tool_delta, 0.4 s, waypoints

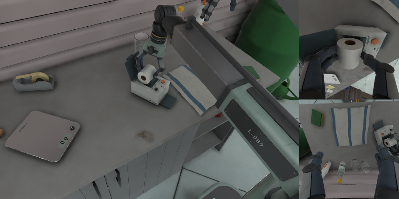R 287 365 764, 0 100 0, -84 0 -54, 126, tips 0 -75 146, 12 74 147, -12 74 147. L 24 580 649, -19 98 -9, 85 12 -51, 51, tips 0 35 145, 12 -34 147, -12 -33 147. Camera 706, 4 76 65, 100 -5 0

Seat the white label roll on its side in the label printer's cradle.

R500501500 L504502525501500500486t500476494i500520495m500519495
